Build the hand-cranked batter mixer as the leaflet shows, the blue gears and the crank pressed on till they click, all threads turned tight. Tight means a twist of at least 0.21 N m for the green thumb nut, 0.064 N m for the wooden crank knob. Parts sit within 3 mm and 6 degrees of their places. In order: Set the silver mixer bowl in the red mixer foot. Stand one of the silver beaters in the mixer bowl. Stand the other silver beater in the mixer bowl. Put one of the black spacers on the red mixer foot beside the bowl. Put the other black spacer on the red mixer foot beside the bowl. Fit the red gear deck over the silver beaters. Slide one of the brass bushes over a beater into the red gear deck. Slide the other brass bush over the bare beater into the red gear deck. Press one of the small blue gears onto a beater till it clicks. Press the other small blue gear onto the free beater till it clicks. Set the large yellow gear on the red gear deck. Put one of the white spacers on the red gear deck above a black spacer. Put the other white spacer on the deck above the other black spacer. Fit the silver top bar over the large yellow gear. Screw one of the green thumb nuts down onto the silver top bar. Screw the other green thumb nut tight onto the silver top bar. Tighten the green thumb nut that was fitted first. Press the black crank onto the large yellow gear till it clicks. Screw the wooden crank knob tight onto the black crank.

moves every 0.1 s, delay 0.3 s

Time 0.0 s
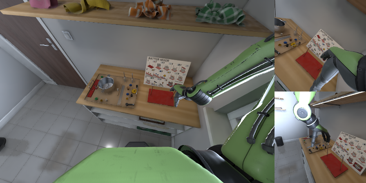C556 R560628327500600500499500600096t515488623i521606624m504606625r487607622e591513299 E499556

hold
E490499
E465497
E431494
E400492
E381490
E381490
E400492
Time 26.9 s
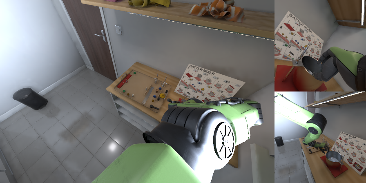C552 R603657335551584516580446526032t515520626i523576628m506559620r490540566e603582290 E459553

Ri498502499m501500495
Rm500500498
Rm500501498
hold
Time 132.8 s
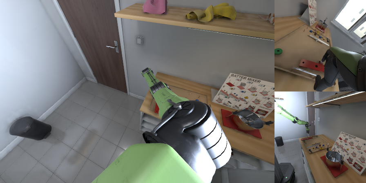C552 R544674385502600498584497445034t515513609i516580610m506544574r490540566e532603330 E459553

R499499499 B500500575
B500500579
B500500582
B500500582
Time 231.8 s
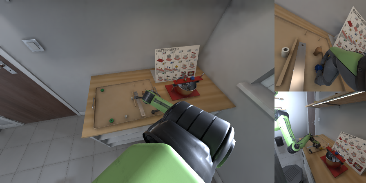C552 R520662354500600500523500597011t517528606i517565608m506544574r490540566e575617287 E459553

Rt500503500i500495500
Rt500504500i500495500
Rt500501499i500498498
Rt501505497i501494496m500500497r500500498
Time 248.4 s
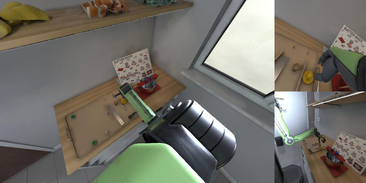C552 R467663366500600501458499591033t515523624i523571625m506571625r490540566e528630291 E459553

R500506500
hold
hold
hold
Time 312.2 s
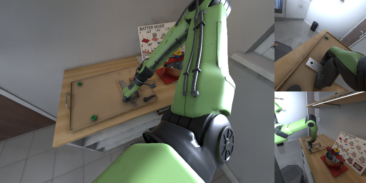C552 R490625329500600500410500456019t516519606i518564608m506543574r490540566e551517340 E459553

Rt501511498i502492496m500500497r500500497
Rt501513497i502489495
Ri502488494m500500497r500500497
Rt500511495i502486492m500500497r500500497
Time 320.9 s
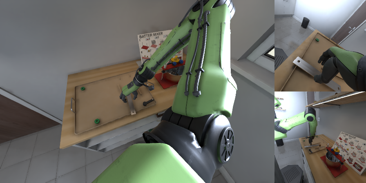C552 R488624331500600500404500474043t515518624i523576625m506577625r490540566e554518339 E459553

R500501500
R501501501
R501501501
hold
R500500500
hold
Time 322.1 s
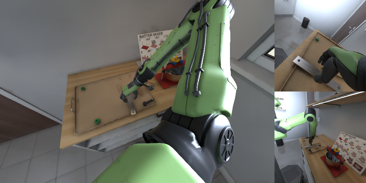C552 R489625331500600500404500473043t515518624i523576625m506577625r490540566e554518339 E459553

hold
R500501500
hold
hold
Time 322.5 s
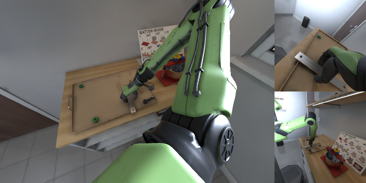C553 R488625331500600500404500473043t515518624i523576625m506577625r490540566e554518339 E459553

hold
Rt500505500i500495500m500495500
hold
Ri500495500m500495500
Rt500504500i500495500m500495500
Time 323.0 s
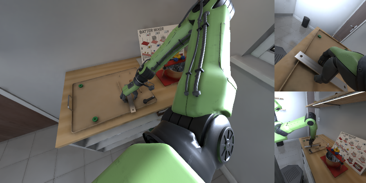C552 R489625331500600500404500473043t515518624i523576625m506577625r490540566e554518339 E459553

Rt500504500i500495500m500495500
Rt500504500i500495500m500495500
Rt500504500i500494500m500495500
Rt500502500i500498500m500499500
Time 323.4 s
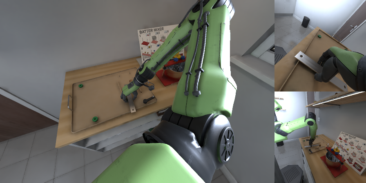C552 R489625331500600500404500473032t515523624i523570626m506571625r490540566e554518339 E459553

Rt501513497i499494498m500495498r500500498
Rt502524492i499490496m500491496r500500497
Rt503529490i499487496m500488495
Ri499487496r500500497
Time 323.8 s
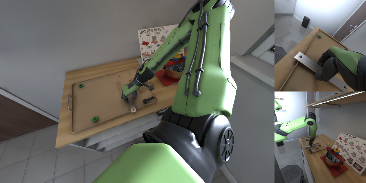C552 R489625331500600500404500473027t515524625i524566626m506567626r490540566e554518339 E459553

Rt502528490i498485495m499486494r500500497
hold
Rr500500497
R500499499
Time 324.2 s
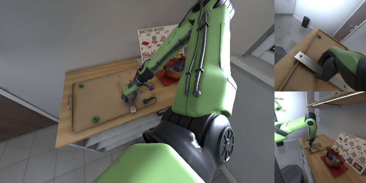C552 R489625331500600500404500473024t515527624i524566625m507566625r490540562e554518339 E459553

R500493499t503528490m500487495r500501497e499493500
R500485500e499485500
R500479500e499479500
R500479500r499501499e499479500
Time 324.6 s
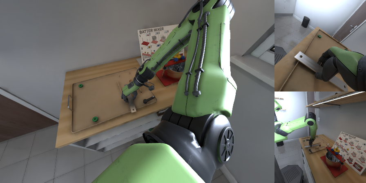C552 R489625331500600500404500473024t515527624i524566625m506566625r490541559e554519339 E459553

R500485500e500485500
R500494500
hold
hold
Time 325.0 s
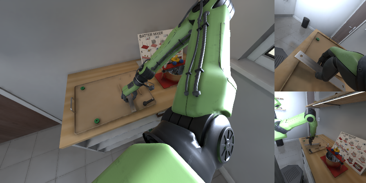C552 R489625331500600500404500473024t515527624i524566625m506566625r490542557e554519339 E459553

hold
Rt504528490r500501499
R500497500
R500493500
R500488500e499488500
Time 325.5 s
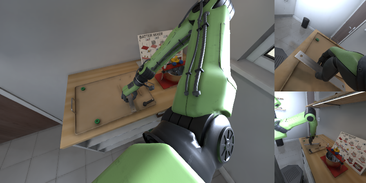C552 R489625331500600500404500473024t515527624i524566625m506566625r489542556e554518339 E459553

R500483499e499483500
R500478499e499478500
R500474500e499475500
R500470500e498472499
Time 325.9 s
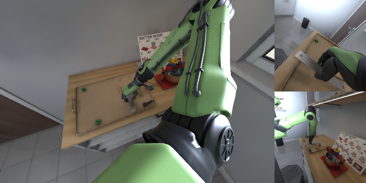C552 R489625331500600500404500473024t516527624i524566625m506566625r489543556e554519339 E459553

R500469500e498472499
R501472500e499474499
R502474499e499475500
R503474500e499476500
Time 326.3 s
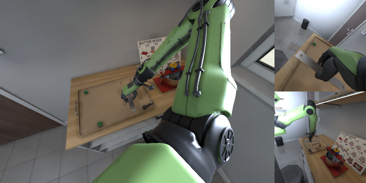C552 R488624331500600500404500473024t516527624i524566625m506566625r489543556e554519339 E459553

R503474500e499476500
R502475500e500476500
R502475499e500477500
R502474499e499475500
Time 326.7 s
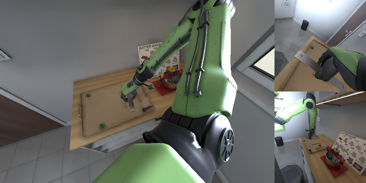C552 R488623331500600500404500473024t516527624i524566625m506566625r489543556e554518338 E459553

R502474500e499476500
R502475500e499476500
R502475500e500476500
R502474499e499475500
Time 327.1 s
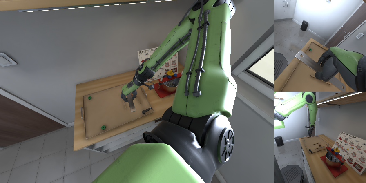C552 R488624331500600500404500473024t516527624i524566625m506566625r489543556e554519338 E459553

R502474499e499476500
R502474499e499476500
R502474500e500476500
R502477500e500477500
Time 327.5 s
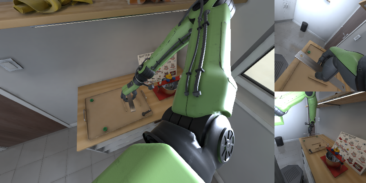C552 R488624331500600500404500473024t516527624i524566625m506566625r489543556e554519338 E459553

R502481500e501480501
R502487500e501486501
R501492500
hold
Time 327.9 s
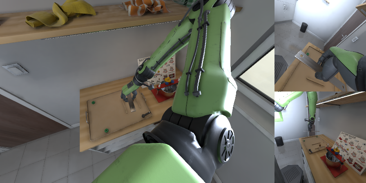C552 R488624331500600500404500473024t516527624i524566625m506566625r489543556e554519339 E459553

R499499500
hold
hold
R499501510501505499500
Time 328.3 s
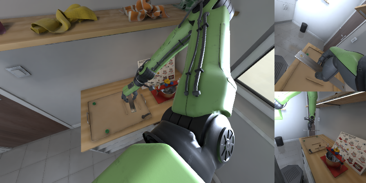C552 R489625331500600500404500473024t516527624i524566625m506566625r489543556e554519339 E459553

R500504521502510499500
R503507532502514499500
R506508538502517500500
R509508541502519500500
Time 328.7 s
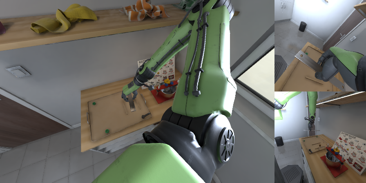C552 R489625334501600501403501478024t516527624i524566625m506566625r489543556e554519339 E459553

R511508540502519500500
R512508539502519500500
R513507539502519500500
R515507539502519501500
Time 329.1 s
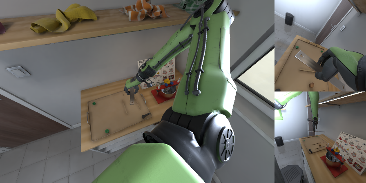C552 R492629349501600503400501502024t516527624i524566625m506566625r489543556e557522339 E459553

R517507539502519501500
R519506538502519500500
R520505537502519499500
R521505536503519499500
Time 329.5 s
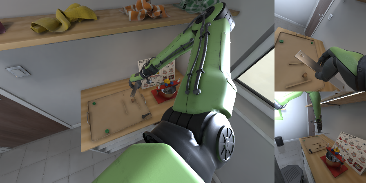C552 R498632365501600504404500528024t516527624i524566625m506566625r489543556e561526339 E459553

R522505536503519499500
R523506535503518500500
R523505533503517499500
R522506529502516499500
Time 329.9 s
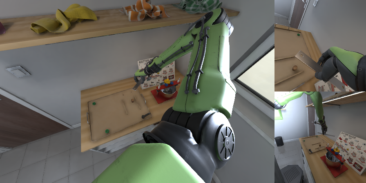C552 R506635381504600507415499553024t516527624i524566625m506566625r489543556e563529339 E459553

R519504526502514499500
R515506520502512499500
R513506516502510499500
R510506511501508499500
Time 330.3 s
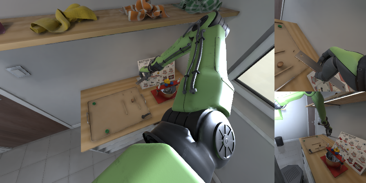C552 R516637394506599508430498571024t516527624i524566625m506566625r489543556e561531340 E459553

R507504508500506499500
R503503503500503499500
R501501501
hold
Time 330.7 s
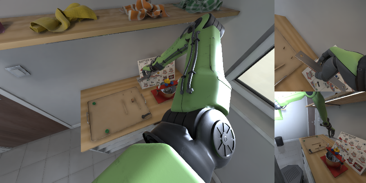C552 R521639400508599509440498580024t516527624i524566625m506566625r489543556e559533342 E459553

hold
hold
Ri498486496m499486494 B500500499
B500500490
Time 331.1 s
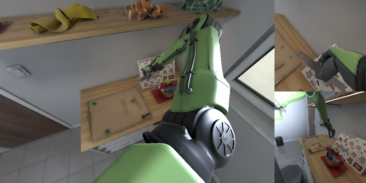C552 R522639401509599509441498581024t516527624i524566625m506566625r489543556e558533342 E459553

B500500473
B500500454
R503499499 B500500440
B500500436
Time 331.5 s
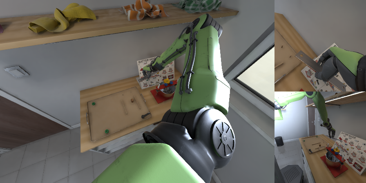C553 R522639400509599509441498581024t516527624i524566625m506566625r489543556e557533342 E459553

R502499499 B500500439
B500500450
B500500466
R497500500
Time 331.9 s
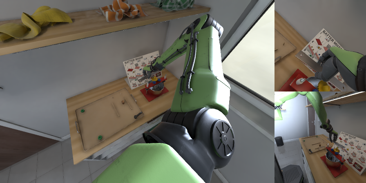C552 R522639400509599509441498581024t516527624i524566625m506566625r489543556e555533343 E459553

R496500500
hold
hold
hold
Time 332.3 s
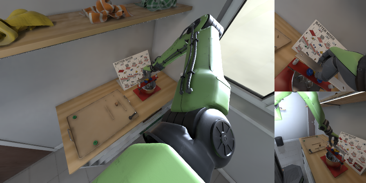C552 R522639400509599509441498581024t516527624i524566625m506566625r489543556e558533342 E459553

hold
R501499501500499499500
R501499502500498499500
R501499501
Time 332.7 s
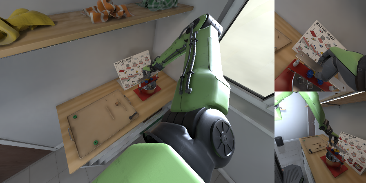C552 R521639400509599509441498581024t516527624i524566625m506566625r489543556e558533342 E459553

hold
hold
hold
R500498500499499500500
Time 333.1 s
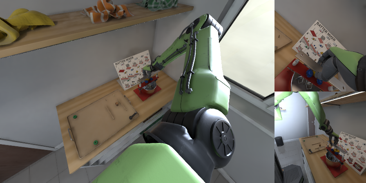C552 R522639401510599509440499580024t516527624i524566625m506566625r489543556e558533342 E459553

hold
R500498501
Rt501528490
hold
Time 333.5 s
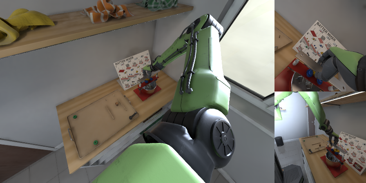C552 R522639401509599508439499579024t516527624i524566625m506566625r489543556e558533342 E459553

hold
R500502499
R500508499e501508500
R500515500e501516499
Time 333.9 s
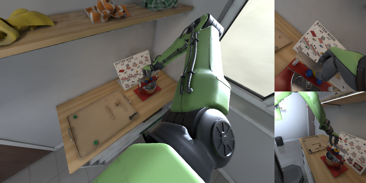C552 R522638401509599508439499579024t515527624i524566625m506566625r489543556e558533342 E459553

R500519501e502521499
R499515501e501516500
Re500508500
hold
